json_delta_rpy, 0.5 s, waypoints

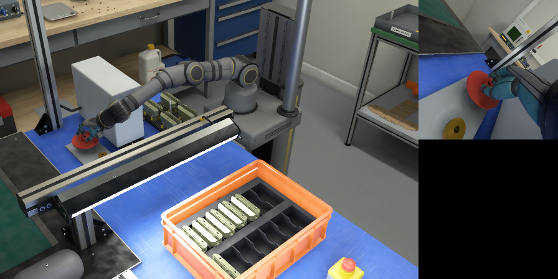R 680 -130 59, 8 -18 -98, 26 -95 19, 25, tips 21 46 100, 19 91 103, 4 74 105. Base. Camera 1262 1123 1051, -55 -59 -59, -75 66 3

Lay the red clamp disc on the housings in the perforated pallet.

{"arm": {"position": {"x": -32.0, "y": 107.6, "z": 31.0}, "rotation": {"roll": -0.1, "pitch": 0.1, "yaw": -1.0}, "grip": 0.12, "thumb": {"thumb_x": -2.2, "thumb_y": 8.5, "thumb_z": -4.6}, "index": {"index_x": 0.2, "index_y": 1.5, "index_z": -0.7}, "middle": {"middle_x": 1.4, "middle_y": -14.1, "middle_z": -2.5}}, "base": {"forward": 0.1, "left": 0.0, "turn_left": 0.0}}
